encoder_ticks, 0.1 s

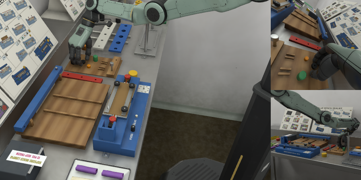R joints -18 54 30 37 -84 -91, 682 324 23, 0 0 -100, -25 97 0, 35, tips 19 29 149, 31 83 150, 8 83 150, -14 48 80. Torso joints 698. Base. Camera -379 912 855, 57 -50 -65, -63 -77 4
1845,2663,2390,2472,1097,1013,35,19,29,149,31,83,150,8,83,150,-14,48,80,698,0,0,2048

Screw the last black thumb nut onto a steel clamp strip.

1845,2661,2389,2472,1099,1011,35,19,29,149,31,82,150,8,83,150,-14,48,79,698,0,0,2048
